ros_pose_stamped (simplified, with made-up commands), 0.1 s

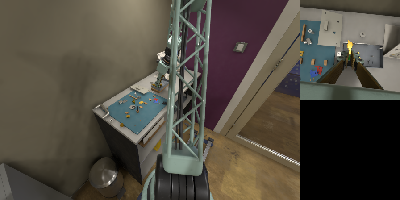R 524 -641 63, 34 -3 -94, -8 -100 0, 9. Head -53 39. Camera 31 142 618, 46 -62 -63, -80 -60 0
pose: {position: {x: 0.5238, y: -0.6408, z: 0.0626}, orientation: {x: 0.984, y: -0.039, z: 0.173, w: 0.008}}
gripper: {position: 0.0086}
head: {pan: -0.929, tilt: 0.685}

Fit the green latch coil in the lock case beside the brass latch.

pose: {position: {x: 0.5239, y: -0.6411, z: 0.0607}, orientation: {x: 0.984, y: -0.040, z: 0.173, w: 0.008}}
gripper: {position: 0.0065}
head: {pan: -0.928, tilt: 0.683}
